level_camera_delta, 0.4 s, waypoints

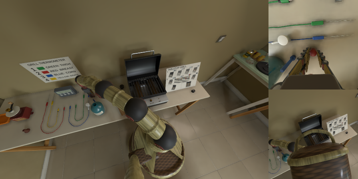R -475 912 498, 1 100 0, -21 1 98, 28. Base. Camera 948, 1 85 53, 100 -1 0

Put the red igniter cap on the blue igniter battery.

R499454500500500500472 B500500500
